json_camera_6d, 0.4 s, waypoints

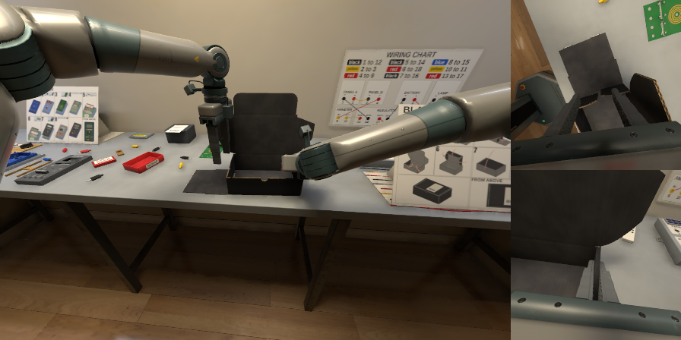R 146 -15 637, 2 2 100, 100 2 -3, 9. L -111 -51 564, 0 86 52, 23 -50 83, 68. Base. Head 0 32. Camera 365, 0 -85 -53
{"right": {"position": [0.146, -0.015, 0.637], "rotation": [0.025, -1.000, 0.016, 0.999, 0.025, -0.025], "gripper": 0.009}, "left": {"position": [-0.111, -0.051, 0.564], "rotation": [-0.973, -0.120, 0.195, 0.229, -0.504, 0.833], "gripper": 0.068}, "base": [0.000, 0.000, 0.000], "head": [0.000, 0.557]}

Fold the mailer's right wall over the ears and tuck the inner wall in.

{"right": {"position": [0.146, 0.005, 0.650], "rotation": [0.019, -1.000, 0.020, 1.000, 0.018, -0.026], "gripper": 0.000}, "left": {"position": [-0.201, -0.061, 0.581], "rotation": [-0.626, -0.409, 0.664, 0.780, -0.324, 0.536], "gripper": 0.068}, "base": [0.000, 0.000, 0.000], "head": [0.005, 0.558]}
